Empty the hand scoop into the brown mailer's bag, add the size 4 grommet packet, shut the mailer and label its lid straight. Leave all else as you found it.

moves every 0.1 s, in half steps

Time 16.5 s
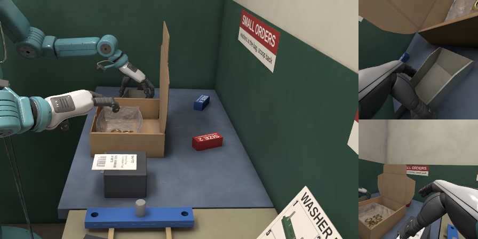C525 R458586436514566574588458520096t515488623i521606624m504606625e364592399 L469631582503598519401500516096t515516621i521395624m504395626e373585581

L499480497t500503498
L499464497t500497501m500498499
L499450497t500497502
L499442497
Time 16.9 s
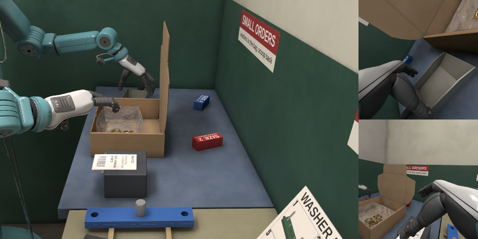C525 R458586436514566574588458520096t515488623i521606624m504606625e364592399 L469623581503598519401500516096t515515621i521394624m504391624e373585582

L499450497
L501466498
L500484500
hold
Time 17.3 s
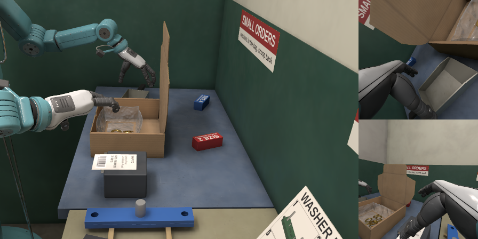C525 R458586436514566574588458520096t515488623i521606624m504606625e364592399 L469617581503598519401500516096t515514622i521394624m504391624e374583584

L500500500
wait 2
L499494513t500494502i500506501m500506501
L496488532501500498500t500489502i500511501m500512501
L491478557t500489502i500513501
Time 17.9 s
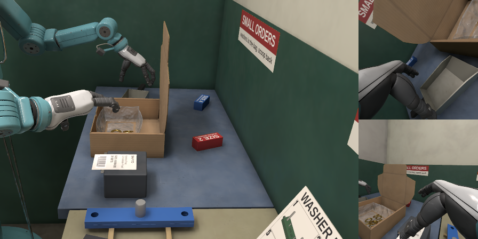C525 R458586436514566574588458520096t515488623i521606624m504606625e364592399 L469615584504598519401501516096t515510623i521400626m504397625e374582585

L488470576499500497500t500490501m500511500
L486466586499500497500t500489500i500509499m500512500
L487468585500500496500t500488500i500504500m500512500
L489474565t500495500i500505500m500505500
